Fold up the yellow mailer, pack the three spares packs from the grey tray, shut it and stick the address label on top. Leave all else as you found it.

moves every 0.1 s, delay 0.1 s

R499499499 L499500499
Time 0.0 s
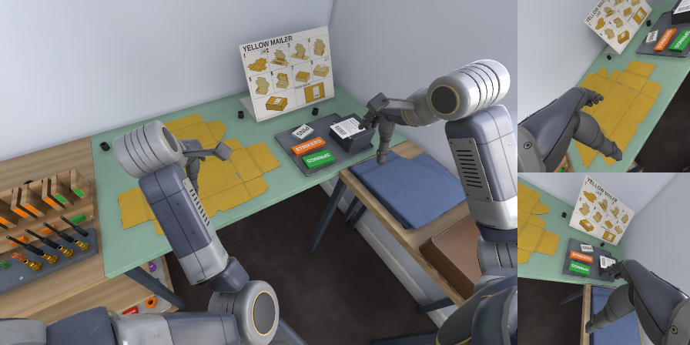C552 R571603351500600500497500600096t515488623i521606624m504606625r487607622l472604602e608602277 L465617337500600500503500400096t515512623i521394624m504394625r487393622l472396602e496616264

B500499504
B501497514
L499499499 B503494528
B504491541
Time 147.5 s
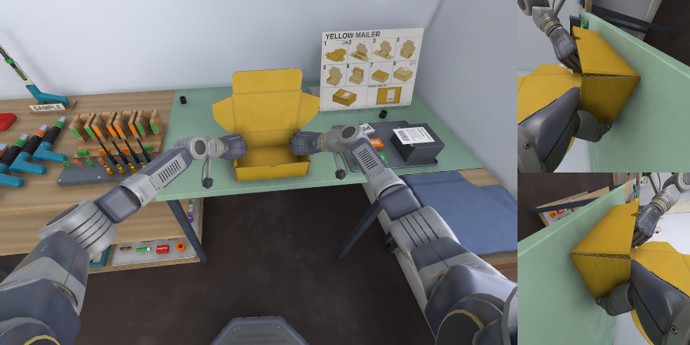C552 R540658399496572569400502492003t513533624i519551625m504552624r487552622l472551610e581612295 L482658395492575565401500488004t516462623i520443624m504442624r487442622l472442609e421606296

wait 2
Rt502519493i501491496m500496498r501497499l500499500 Lt501484494i500506498m500504499r500502499
Rt501500500i500499500m500499500r500499500l500499500 Lt501500500i500501500m500501500r500501500
Rt500499500i499502500m500502500r500502500l500502500 Lt500501500i500499500m500499500r500499500l500498500
R502505500t500498500i499503500m500503500r500503500l500503500 Lt500502500i500497500m500497500r500497500l500497500
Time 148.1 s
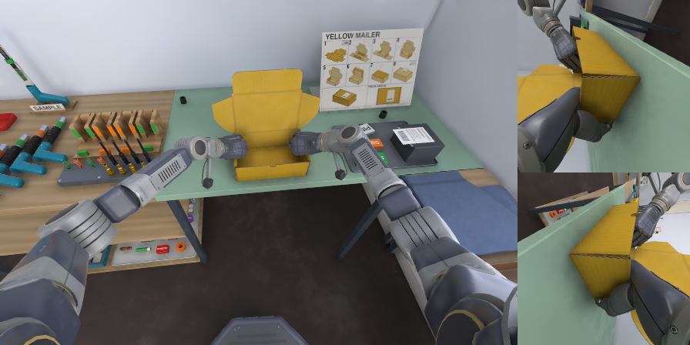C552 R539658399496572569400502492006t514531624i519552625m504552625r487552622l472551610e581612295 L482658395492575566401501488006t516464624i520443624m504442625r487442622l472442609e421605296

Rt500498500i499504500m500504500r500504500l500504500 Lt500502500i500496500m500496500r500495500l500495500
Rt500494499i500510500m500509500r500507499l500512500 Lt499509500i500491501m500492500r500491500l500492500
Rt501487499i501515500m500516500r500518500l500521499 Lt499514500i500490501m500490500r500490500l500491500
Rt501484500i502520500m500520501r500520500l500520500 Lt499511500r500492500l500490500
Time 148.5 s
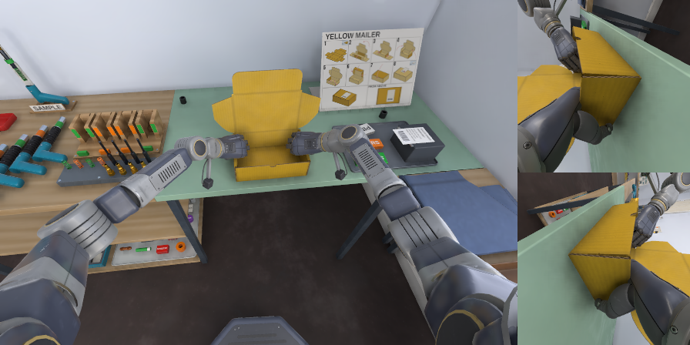C552 R539659399495572569400501492018t514527624i518560625m504560624r487559622l472561610e581612294 L483658395493575566401501488019t516470624i520436625m504436625r487434622l473434609e421606295

Rt501490501i502516501m500515501 Lt500505500i501496500
Ri502510500m500509500r500509500l501509500 Lm500498500
Rm500504500
Lt500500501
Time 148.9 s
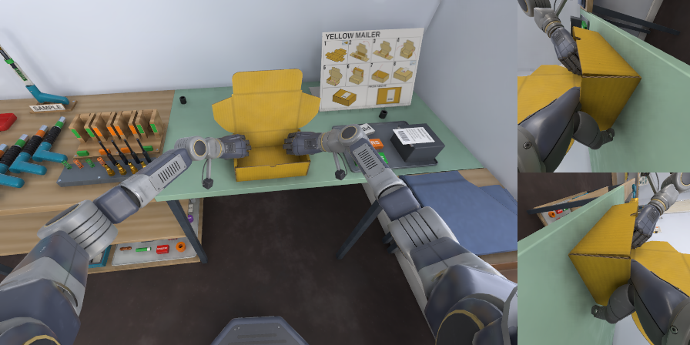C552 R539658399495572569400501492049t514514625i521578625m504578625r487578622l472580610e581612294 L483658395493575566401501488033t515478624i521430625m504429625r487428622l473426609e421606295

Li500499501
hold
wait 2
R502496499 L501495498
R502480497e511496498 L501478497
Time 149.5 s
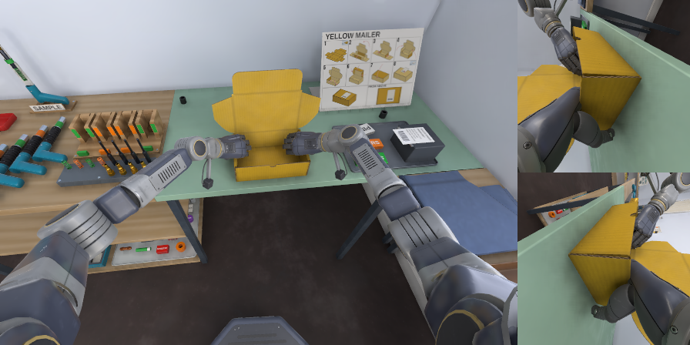C552 R539658399495572569400501492050t515514625i521579625m504579625r487579622l473582610e581612294 L483658394493575566401501488034t515478625i521429626m504429625r487428622l473426609e421606295

R501465496 L500463497
R500459494 L500456495
R501459494 L497458491e486482503
R504462493 L492461488e482483499
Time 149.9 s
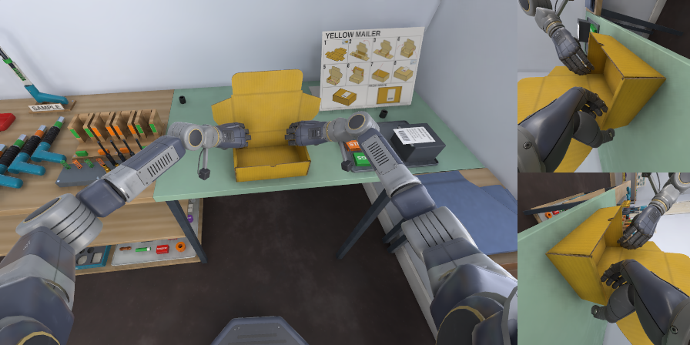C552 R540644397494571570400501491050t515514625i521579625m504579625r487579622l473582610e586610292 L482643392493574567401501488034t515478625i521429626m504429625r487428622l473426609e415601295

R515466489 L483466482
R529471482 L471470474
R535476478498506502500 L464473468497493497500
R532483477494515506500e519505477 L463477466494483492500
